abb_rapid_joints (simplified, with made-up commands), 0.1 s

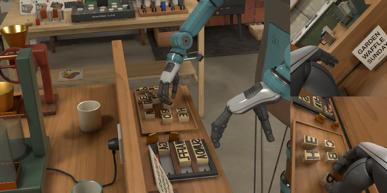R joints 0 82 -39 104 88 -19 -29, 341 -398 53, 0 -1 -100, 81 59 -1, 29, tips 15 25 125, 21 69 126, 4 69 126. L joints 52 84 -43 126 74 -65 28, 415 341 312, 0 0 -100, -97 26 0, 96, tips 15 12 123, 21 -106 124, 4 -106 125. Torso joints 444. Base. Camera 834 1122 853, -23 -87 -44, -96 28 -5
T_ROB_R: MoveAbsJ [0.5,81.5,-38.9,104.4,88.0,-18.8,-28.5], v10, fine, tool0;
T_ROB_R: g_MoveTo 29.2;
T_ROB_R: Set_thumb [14.6,24.6,124.7];
T_ROB_R: Set_index [21.2,68.5,125.8];
T_ROB_R: Set_middle [4.0,69.0,125.9];
T_ROB_L: MoveAbsJ [52.2,83.7,-42.8,125.7,74.1,-64.7,28.0], v10, fine, tool0;
T_ROB_L: g_MoveTo 96.0;
T_ROB_L: Set_thumb [15.2,12.0,123.1];
T_ROB_L: Set_index [21.2,-105.7,124.2];
T_ROB_L: Set_middle [4.1,-106.2,125.3];
Set_torso [444.3];
Set_base [0.0,0.0,0.0];

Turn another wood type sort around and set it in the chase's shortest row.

T_ROB_R: MoveAbsJ [2.1,81.1,-35.9,101.5,105.4,-28.5,-53.7], v150, fine, tool0;
T_ROB_R: g_MoveTo 29.1;
T_ROB_R: Set_thumb [14.6,24.7,124.7];
T_ROB_R: Set_index [21.1,69.3,125.8];
T_ROB_R: Set_middle [4.0,69.1,125.8];
T_ROB_L: MoveAbsJ [52.2,83.6,-42.8,125.7,74.1,-64.8,28.0], v10, fine, tool0;
Set_base [-0.1,-0.1,0.0];
